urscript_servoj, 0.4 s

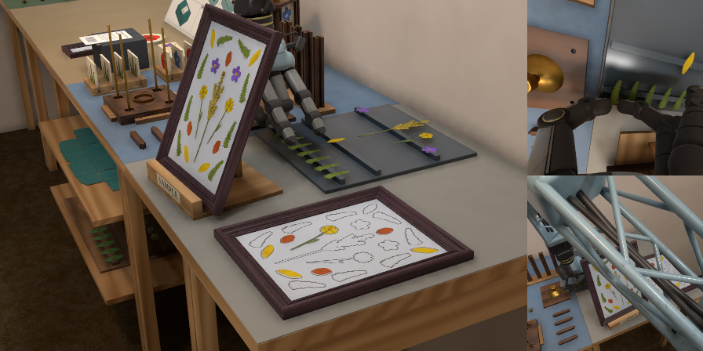R joints -37 54 -22 98 20 32 84, 706 216 28, 2 -12 -99, 22 -97 13, 7, tips 0 -18 157, 30 118 162, 0 13 159, -30 116 165. Torso joints 618. Camera 252 -1013 560, 30 85 -44, 93 -36 -4
servoj([-0.6477, 0.9506, -0.3770, 1.7152, 0.3409, 0.5658, 1.4677])
rq_move(243)
set_thumb([0.000, -0.018, 0.157])
set_index([0.030, 0.118, 0.162])
set_middle([0.000, 0.013, 0.159])
set_ring([-0.030, 0.116, 0.165])
set_torso([0.618])

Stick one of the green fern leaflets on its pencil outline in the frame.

servoj([-0.5045, 0.8955, -0.3180, 1.7562, 0.2935, 0.5365, 1.2575])
rq_move(245)
set_thumb([0.000, -0.017, 0.157])
set_index([0.030, 0.118, 0.163])
set_middle([0.000, 0.012, 0.159])
set_ring([-0.030, 0.120, 0.161])
